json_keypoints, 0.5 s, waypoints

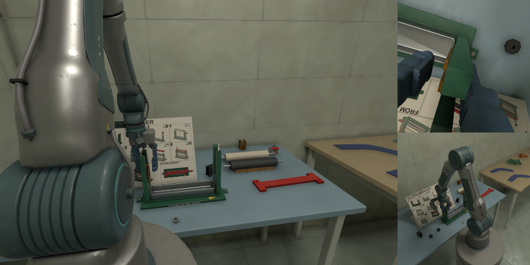R 419 84 139, 0 0 -100, -22 97 0, 38. Base. Camera -156 -179 481, 94 8 -33, 8 -100 -2
{"arm": {"points": [419.0, 84.1, 258.6, 425.3, 55.8, 138.6, 412.3, 112.3, 138.6]}, "base": [0.0, 0.0, 0.000]}

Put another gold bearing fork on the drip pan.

{"arm": {"points": [418.7, 86.8, 392.6, 424.9, 58.4, 272.6, 412.0, 115.0, 272.6]}}
